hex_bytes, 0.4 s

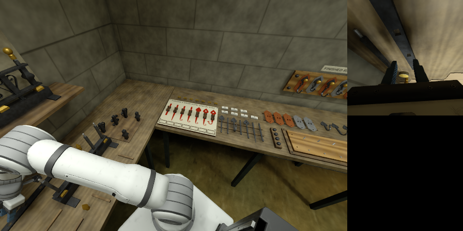R -714 719 121, -36 81 -46, 89 15 -44, 34. Base. Camera 774, 0 70 72, 100 0 0

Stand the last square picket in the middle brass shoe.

6F471A9B47D47FC808AFD800800800
